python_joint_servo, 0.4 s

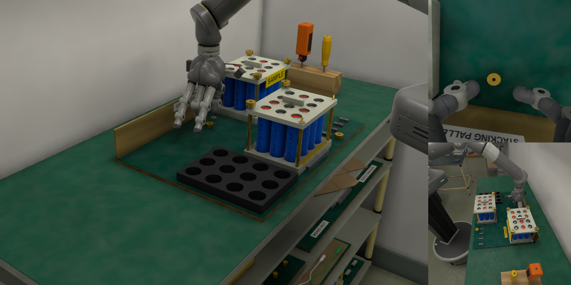R joints -22 67 -9 61 -5 62 -131, 729 213 55, -2 1 -100, -58 82 2, 48, tips 0 -42 167, 30 125 157, 0 29 160, -30 124 157. Torso joints 838. Base. Camera -393 843 623, 77 -45 -45, -50 -87 2
arm.servo_j([-0.382, 1.167, -0.156, 1.070, -0.091, 1.090, -2.287])
arm.gripper.move(0.048)
arm.move_thumb(0.000, -0.042, 0.167)
arm.move_index(0.030, 0.125, 0.157)
arm.move_middle(0.000, 0.029, 0.160)
arm.move_ring(-0.030, 0.124, 0.157)
torso.move(0.838)
base.move(0.000, 0.000, 0.000)

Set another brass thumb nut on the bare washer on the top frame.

arm.servo_j([-0.357, 1.194, -0.136, 1.062, -0.091, 1.060, -2.328])
arm.gripper.move(0.034)
arm.move_thumb(0.000, -0.033, 0.160)
arm.move_middle(0.000, 0.026, 0.160)
arm.move_ring(-0.030, 0.125, 0.158)
